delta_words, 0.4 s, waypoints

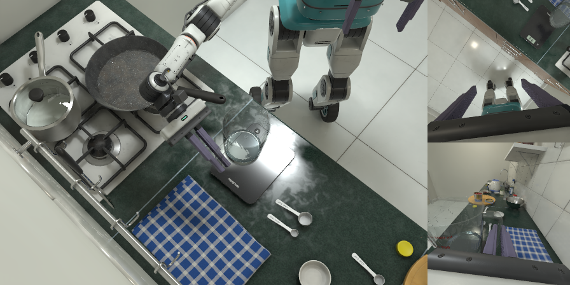R 13 967 371, 65 37 -66, -72 3 -69, 10. L 397 832 695, 0 100 0, -100 0 -4, 128. Camera 1158, -1 91 41, 100 1 0

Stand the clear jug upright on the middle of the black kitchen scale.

R right 21 down 68 near 12 ccw 1 close 10 L right 0
